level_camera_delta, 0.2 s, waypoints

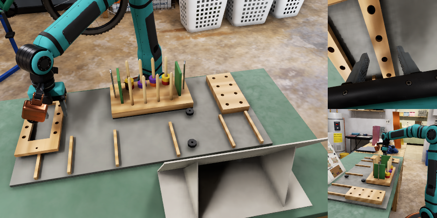R -400 692 692, 1 100 -6, 98 0 18, 56. Camera 749, -1 70 72, 100 1 0

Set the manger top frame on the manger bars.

R500529501
